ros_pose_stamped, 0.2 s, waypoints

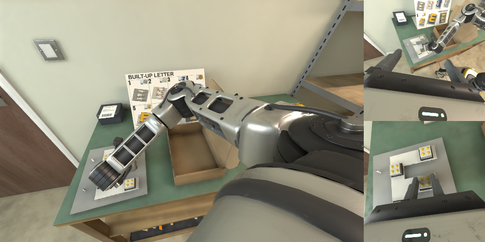R 486 -112 41, 59 -33 -73, -49 -87 0, 31. L 379 171 420, 33 -70 -64, -91 -42 0, 110. Base. Head -44 40. Camera 99 -59 525, 55 -53 -64, -70 -72 0
right_pose: {position: {x: 0.4856, y: -0.1119, z: 0.0413}, orientation: {x: 0.901, y: -0.234, z: 0.352, w: 0.092}}
right_gripper: {position: 0.0307}
left_pose: {position: {x: 0.3794, y: 0.1715, z: 0.4203}, orientation: {x: 0.763, y: -0.487, z: 0.359, w: 0.228}}
left_gripper: {position: 0.1100}
base: {forward: 0.0000, left: 0.0000, turn_left: 0.000}
head: {pan: -0.772, tilt: 0.702}

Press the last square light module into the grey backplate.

right_pose: {position: {x: 0.4856, y: -0.1120, z: 0.0283}, orientation: {x: 0.903, y: -0.235, z: 0.349, w: 0.090}}
right_gripper: {position: 0.0002}
left_pose: {position: {x: 0.3808, y: 0.1712, z: 0.4195}, orientation: {x: 0.763, y: -0.487, z: 0.358, w: 0.228}}
